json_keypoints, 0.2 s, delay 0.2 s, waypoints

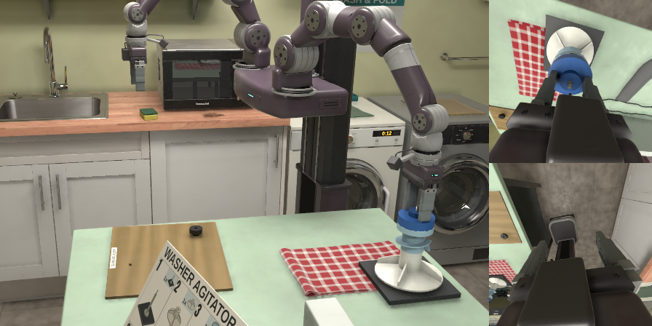R 458 -166 357, 0 -1 -100, 0 -100 1, 94. L -71 653 197, 0 0 -100, 6 100 0, 52. Base. Camera 734 1714 761, -31 -89 -34, -95 32 2
{"right": {"points": [457.8, -165.5, 476.6, 458.2, -109.1, 356.3, 458.3, -223.1, 356.9]}, "left": {"points": [-71.1, 652.7, 317.1, -68.5, 689.1, 197.3, -72.9, 617.2, 197.0]}, "base": [0.0, 0.0, 0.000]}

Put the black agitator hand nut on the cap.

{"right": {"points": [458.2, -166.4, 476.6, 458.0, -109.3, 356.7, 458.0, -223.3, 356.6]}, "left": {"points": [-70.2, 651.6, 336.3, -68.4, 688.0, 216.4, -72.8, 616.2, 216.1]}, "base": [0.6, 0.0, 0.000]}
